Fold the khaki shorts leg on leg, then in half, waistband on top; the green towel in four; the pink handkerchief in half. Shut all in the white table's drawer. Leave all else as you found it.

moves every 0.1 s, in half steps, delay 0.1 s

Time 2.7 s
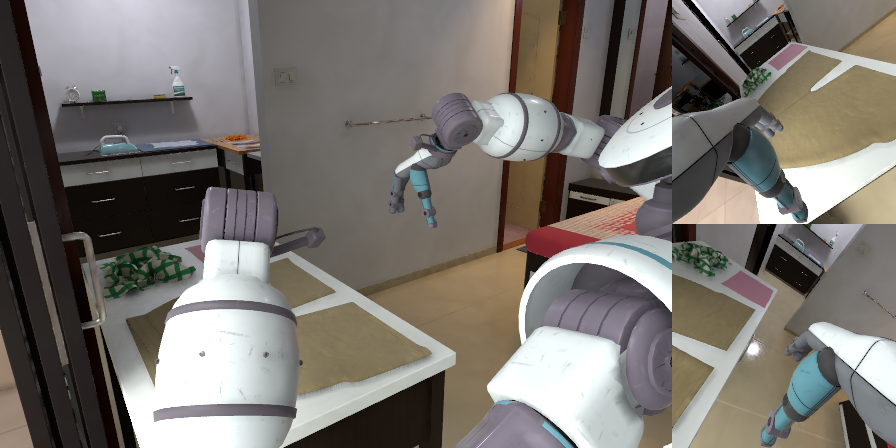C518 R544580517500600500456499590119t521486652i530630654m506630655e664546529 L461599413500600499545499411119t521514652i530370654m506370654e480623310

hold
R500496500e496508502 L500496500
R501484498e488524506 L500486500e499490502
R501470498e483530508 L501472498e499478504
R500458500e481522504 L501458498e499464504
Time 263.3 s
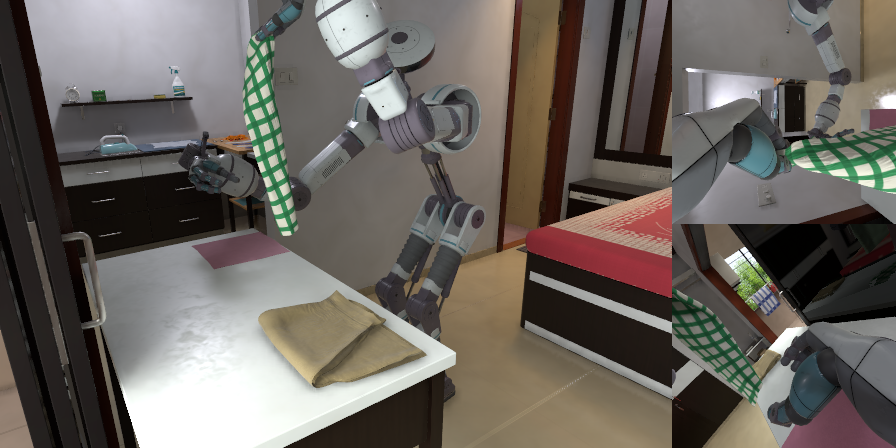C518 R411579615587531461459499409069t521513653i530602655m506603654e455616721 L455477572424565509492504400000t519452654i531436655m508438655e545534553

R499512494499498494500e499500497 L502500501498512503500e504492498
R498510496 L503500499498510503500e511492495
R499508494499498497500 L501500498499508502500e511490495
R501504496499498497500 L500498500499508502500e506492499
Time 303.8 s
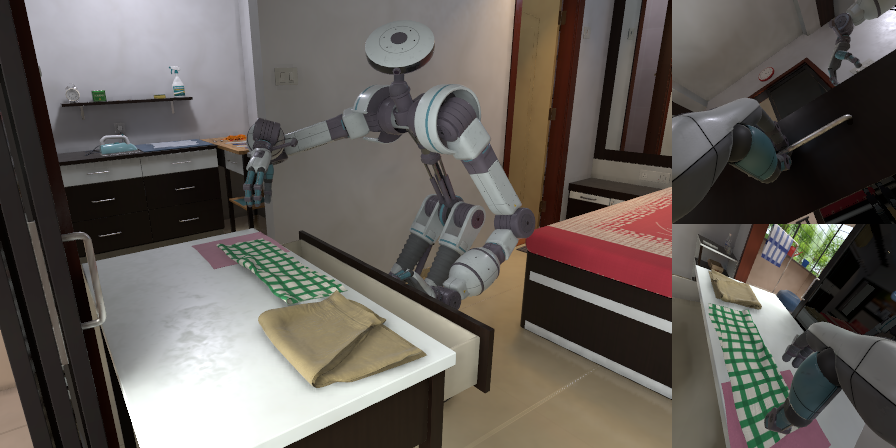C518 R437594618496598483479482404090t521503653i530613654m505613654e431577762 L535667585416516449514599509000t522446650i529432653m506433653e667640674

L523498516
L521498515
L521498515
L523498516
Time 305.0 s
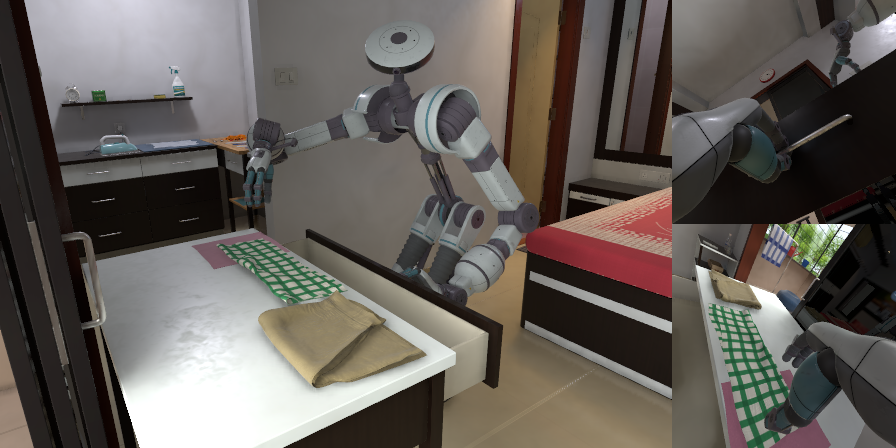C518 R437594618496598483479482404090t521503653i530613654m505613654e431577762 L542667589416517449514599509000t522446650i529432653m506433653e671636677

L521498515
L521498515
L523498516
L523498516
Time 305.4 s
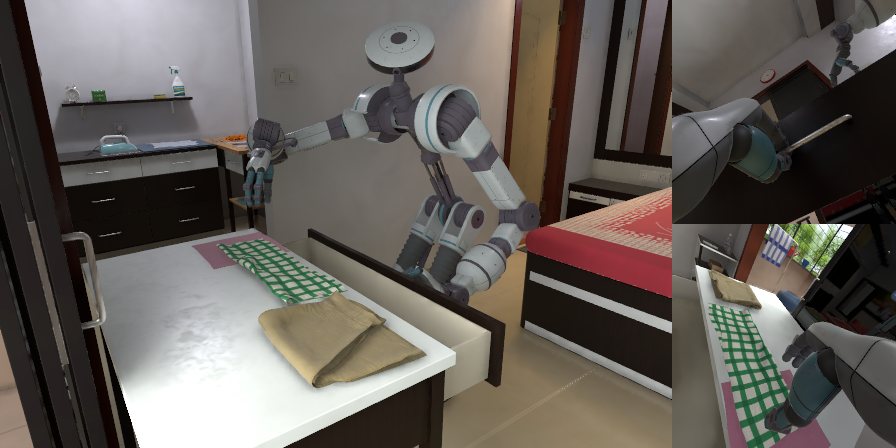C518 R437594618496598483479482404090t521503653i530613654m505613654e431577762 L544667591416516449514599509000t522446650i529432653m506433653e672635678

L523500516
L523500516
L523498516
L523498516
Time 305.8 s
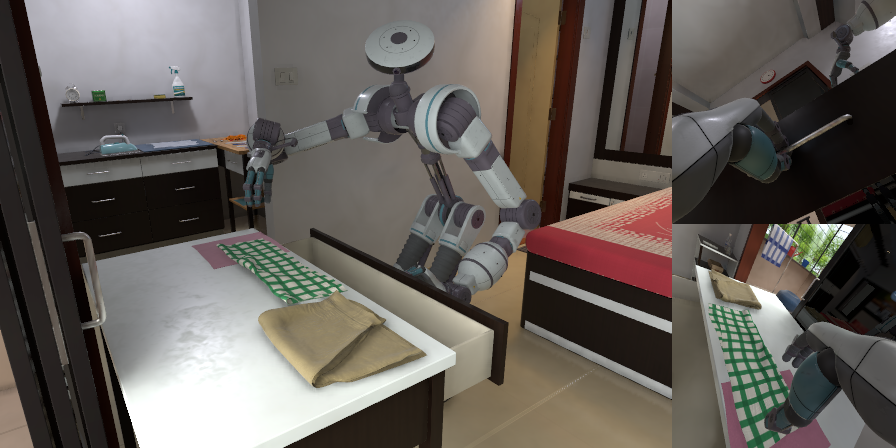C518 R437594618496598483479482404090t521503653i530613654m505613654e431577762 L546667592416516449514599509000t522446650i529432653m506433653e674634679

L523500516
L523500516
L523500516
L523500516
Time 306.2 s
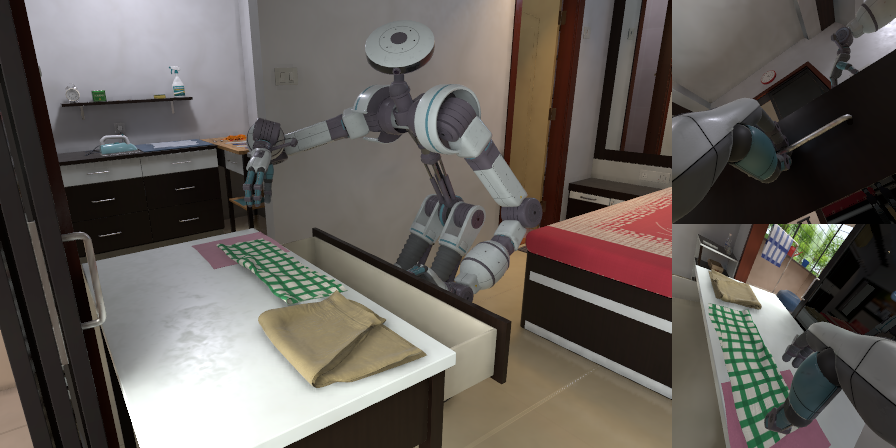C518 R437594618496598483479482404090t521503653i530613654m505613654e431577762 L548667593416516449514599509000t522446650i529432653m506433653e675633681

L521500515
L521500515
L521500515
L523500516
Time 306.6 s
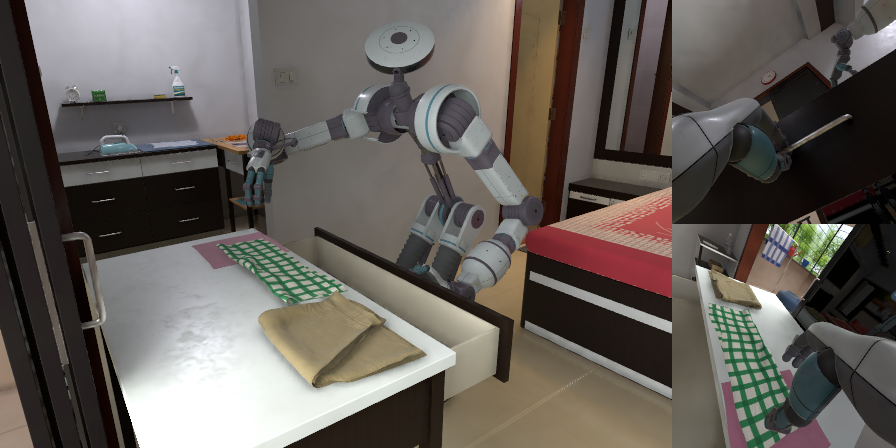C518 R437594618496598483479482404090t521503653i530613654m505613654e431577762 L550667595416516449514599509000t522446650i529432653m506433653e677631682

L523500516
L523500516
L523500516
L523500516
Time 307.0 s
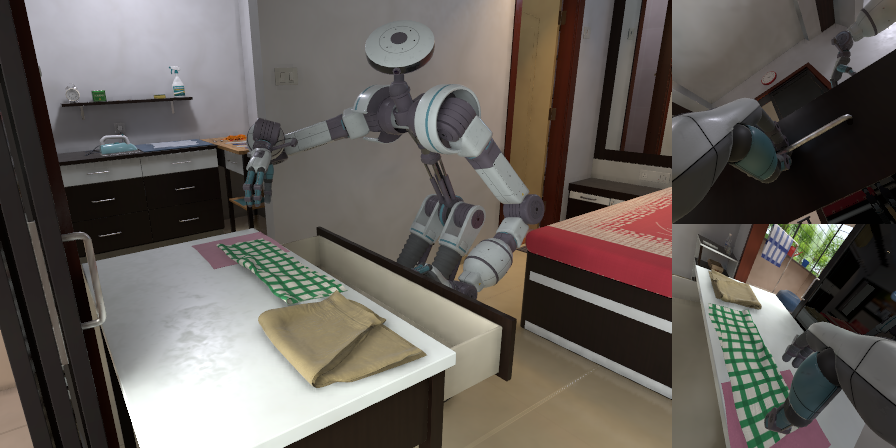C518 R437594618496598483479482404090t521503653i530613654m505613654e431577762 L552667596416516449514599509000t522446650i529432653m506433653e678630683

L523500516
L523500516
L523500516
L523500516
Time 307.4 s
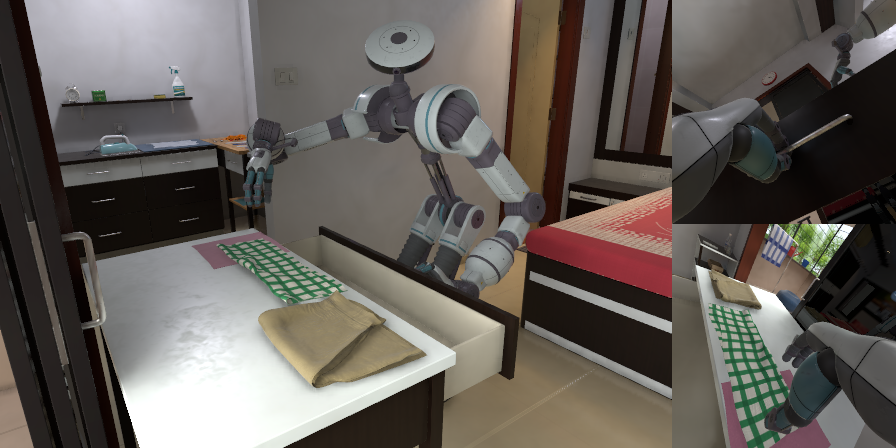C518 R437594618496598483479482404090t521503653i530613654m505613654e431577762 L554667597416516449514599509000t522446650i529432653m506433653e679628684

L523500516
L523500516
L521500515
L521500515
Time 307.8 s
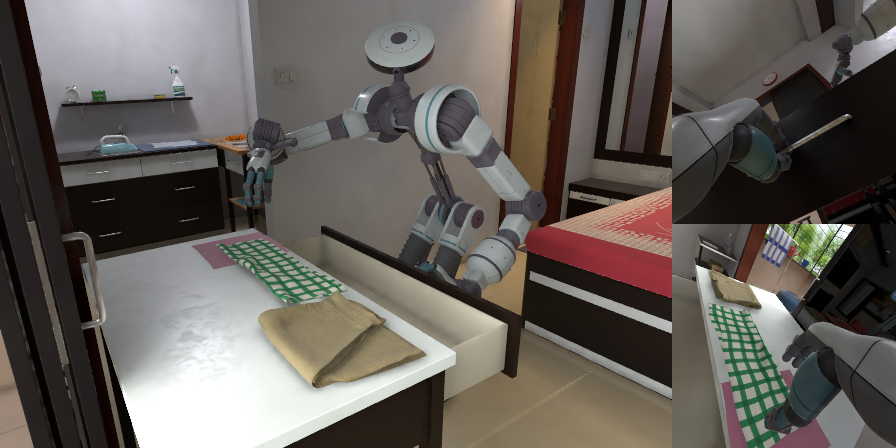C518 R437594618496598483479482404090t521503653i530613654m505613654e431577762 L556667599416516449514599509000t522446650i529432653m506433653e680627685

L521500515
L523500516
L523500516
L523500516
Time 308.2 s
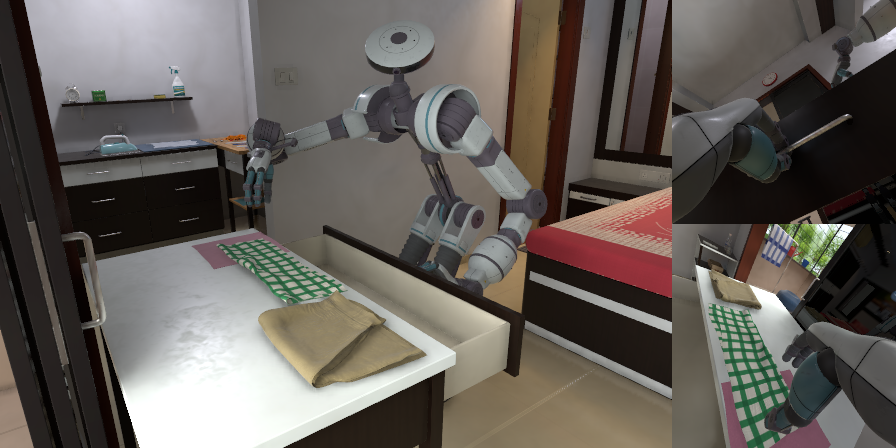C518 R437594618496598483479482404090t521503653i530613654m505613654e431577762 L558667600416516449514599509000t522446650i529432653m506433653e681626686

L523500516
L523500516
L523500516
L521500515
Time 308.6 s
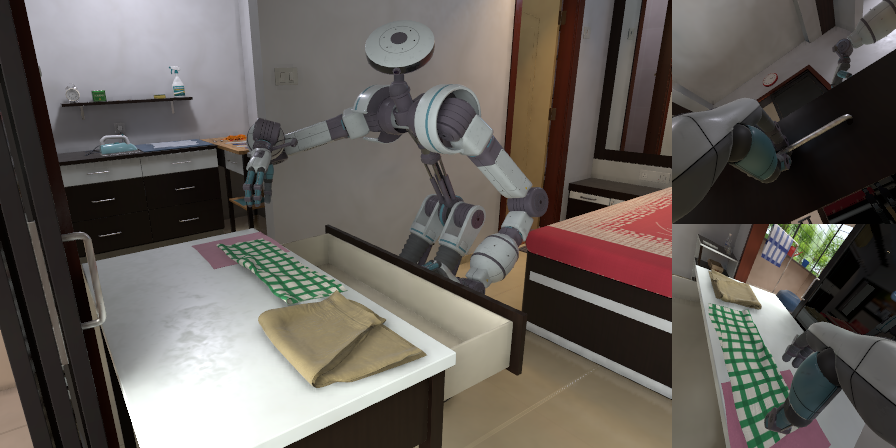C518 R437594618496598483479482404090t521503653i530613654m505613654e431577762 L561667601416516449514599509000t522446650i529432653m506433653e683624687

L521500515
L523500516
L523500516
L523500516
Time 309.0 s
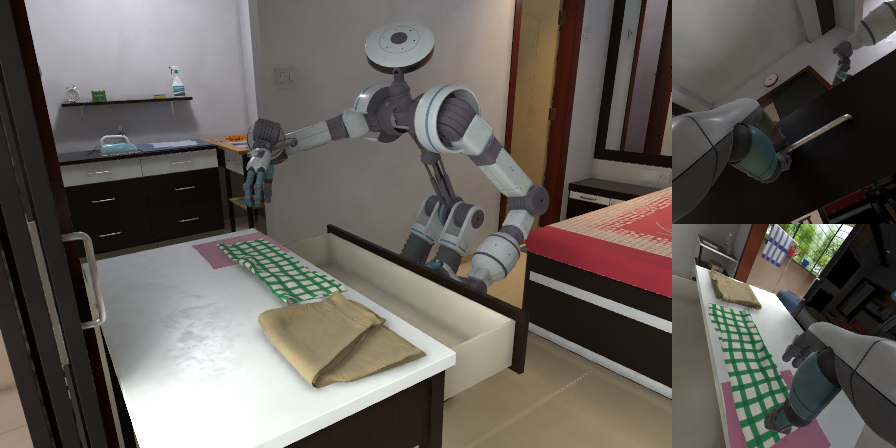C518 R437594618496598483479482404090t521503653i530613654m505613654e431577762 L563667603416516449514599509000t522446650i529432653m506433653e684623688

L523500516
L523500516
L523500516
L521500515
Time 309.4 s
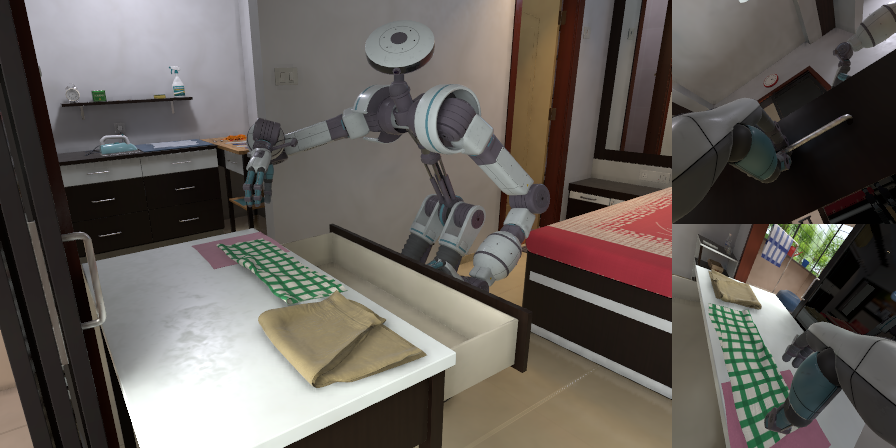C518 R437594618496598483479482404090t521503653i530613654m505613654e431577762 L565667604416516449514599509000t522446650i529432653m506433653e685621689

L521500515
L523500516
L523500516
L523500516
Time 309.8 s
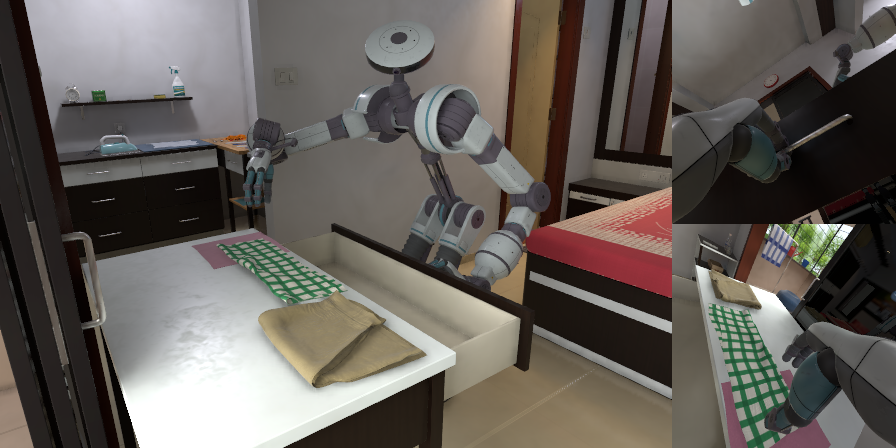C518 R437594618496598483479482404090t521503653i530613654m505613654e431577762 L567667605416516449514599509000t522446650i529432653m506433653e686620689

L523500516
L525500517t504475488i500520492m500508496
L528500519
L503498502
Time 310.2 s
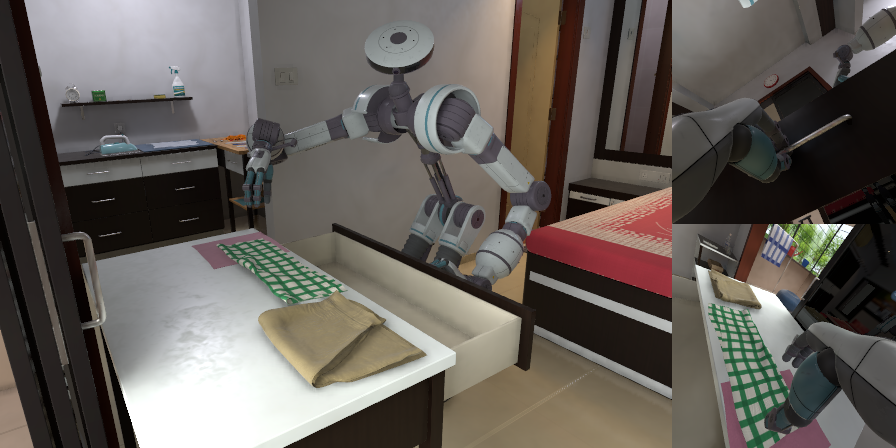C518 R437595618496598483479482404090t521503653i530613654m505613654e431577762 L568667606416517449514599509000t522446650i531430654m506432654e686619690

hold
hold
hold
hold
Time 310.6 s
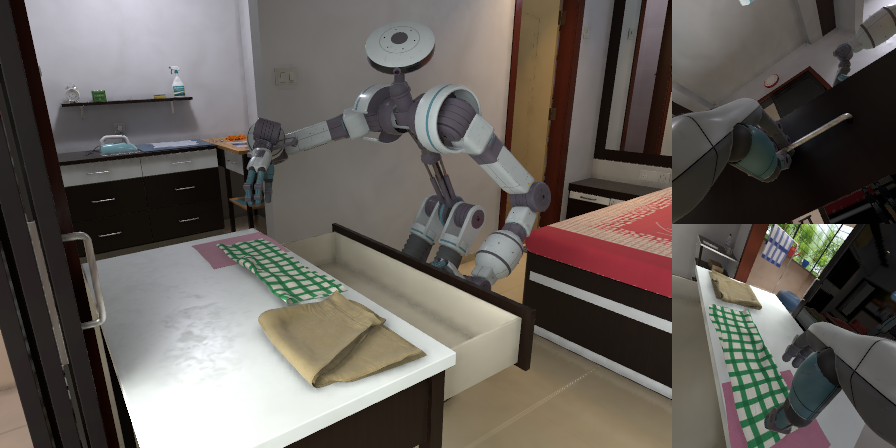C518 R438594618496598483479482404090t521503653i530613654m505613654e431577762 L567667605416516449514599509000t522444650i533433654m505435652e686620690

L508498506t503478490e509492494
L507498505t501490496i498508497m500503499e512492486
Lt500501500i500499500m500499500e511492488
hold
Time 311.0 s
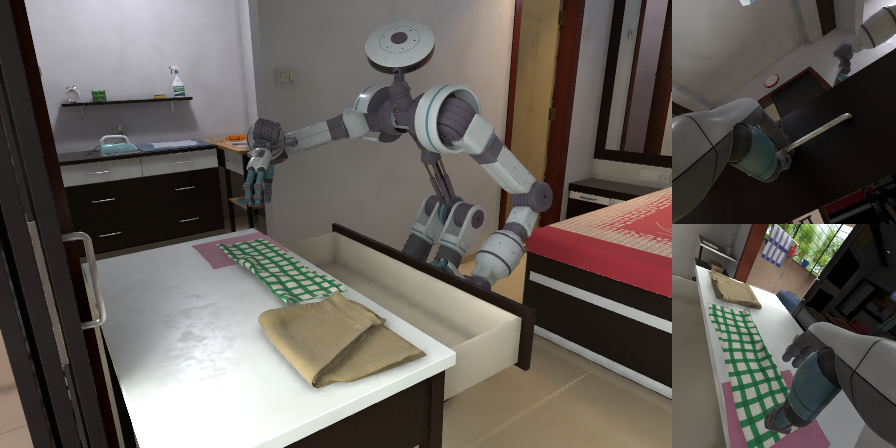C518 R438594618496598483479482404090t521503653i530613654m505613654e431577762 L567667605416516449514599509000t522445650i533432654m505435653e687619688

hold
Lt500500499i500500499m500499499
Lt500501499i500499499m500499499
Lt500506500i500495499m500493499
